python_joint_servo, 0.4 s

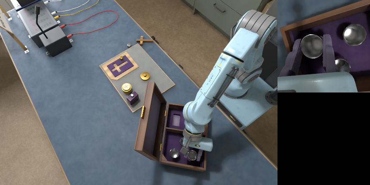R joints 8 19 21 112 -132 -25 -58, 577 155 71, 46 45 -77, 65 -76 -5, 36. Torso joints 347. Camera 760 185 890, -20 -41 -89, -83 56 -7
arm.servo_j([0.142, 0.325, 0.374, 1.952, -2.299, -0.437, -1.015])
arm.gripper.move(0.036)
torso.move(0.347)

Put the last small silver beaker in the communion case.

arm.servo_j([0.133, 0.328, 0.369, 1.956, -2.305, -0.426, -1.013])
arm.gripper.move(0.029)
